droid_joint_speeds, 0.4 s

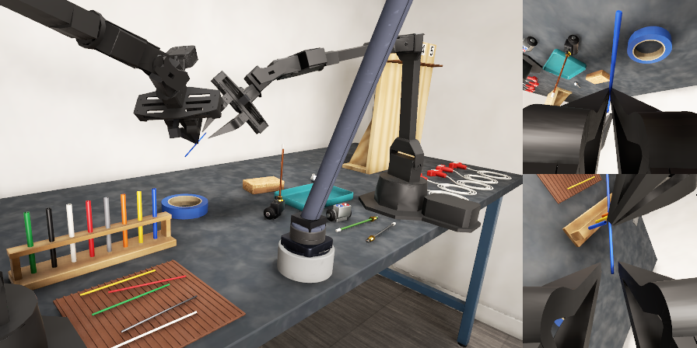R joints 67 7 97 15 27 87, 251 35 1016, 19 74 -64, 43 53 73, 16. L joints 71 -15 121 -18 29 32, 221 88 1013, 37 -64 -68, 80 58 -11, 1. Camera -379 484 1140, 70 -67 -26, -68 -73 5

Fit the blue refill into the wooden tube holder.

[0.01, 0.04, -0.03, 0.00, -0.04, -0.02, 0.76, 0.00, 0.00, 0.00, 0.00, 0.00, 0.00, 1.00]
